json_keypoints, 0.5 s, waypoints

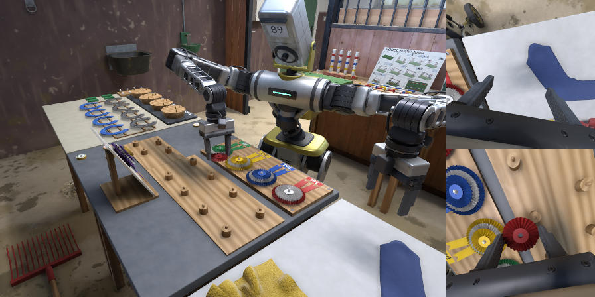R 410 -80 84, 6 11 -99, 89 -45 0, 63. L 412 429 131, 1 0 -100, 65 76 1, 95. Base. Camera 1080 432 537, -72 -53 -45, -59 81 0
{"right": {"points": [403.0, -92.3, 203.5, 372.8, -61.0, 84.2, 446.9, -98.4, 84.5]}, "left": {"points": [410.9, 428.9, 251.0, 448.9, 473.1, 131.3, 374.3, 385.5, 130.6]}, "base": [0.0, 0.0, 0.000]}

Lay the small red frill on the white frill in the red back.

{"right": {"points": [389.3, 103.5, 202.4, 359.7, 134.4, 83.2, 432.2, 97.8, 83.3]}, "left": {"points": [410.9, 429.0, 250.8, 448.9, 473.1, 131.1, 374.3, 385.5, 130.5]}, "base": [0.0, -0.1, 0.000]}
